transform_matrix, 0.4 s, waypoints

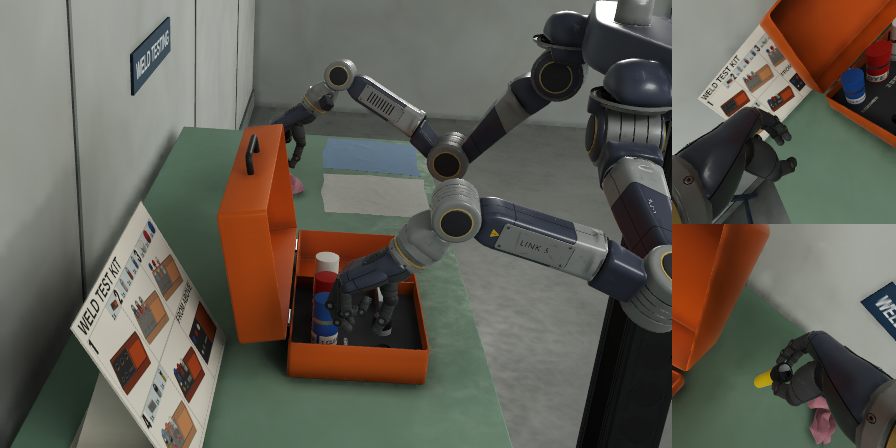R 638 -335 181, 1 0 -100, 100 0 1, 24, tips 15 27 124, 24 66 125, 6 67 125, -10 43 56, -22 41 51. L 483 407 203, 0 0 -100, -97 25 0, 26, tips 15 -26 124, 23 -67 125, 6 -67 125, -10 -40 66, -22 -39 60. Base. Camera 569 1501 837, -3 -92 -40, -100 0 7
right matrix: 0.003 1.000 0.015 0.638 1.000 -0.003 -0.001 -0.335 -0.001 0.015 -1.000 0.181; gripper: 0.024; thumb: 0.015 0.027 0.124; index: 0.024 0.066 0.125; middle: 0.006 0.067 0.125; ring: -0.010 0.043 0.056; little: -0.022 0.041 0.051
left matrix: -0.255 -0.967 -0.001 0.483 -0.967 0.255 -0.004 0.407 0.004 0.000 -1.000 0.203; gripper: 0.026; thumb: 0.015 -0.026 0.124; index: 0.023 -0.067 0.125; middle: 0.006 -0.067 0.125; ring: -0.010 -0.040 0.066; little: -0.022 -0.039 0.060
base: 0.000 0.000 0.000

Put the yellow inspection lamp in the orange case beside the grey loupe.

right matrix: -0.004 1.000 0.004 0.553 1.000 0.004 -0.001 -0.330 -0.001 0.004 -1.000 0.198; gripper: 0.010; thumb: 0.017 0.046 0.118; index: 0.022 0.058 0.122; middle: 0.006 0.058 0.122; little: -0.022 0.042 0.051
left matrix: -0.254 -0.967 -0.001 0.483 -0.967 0.254 -0.004 0.408 0.004 -0.001 -1.000 0.203; little: -0.021 -0.039 0.060
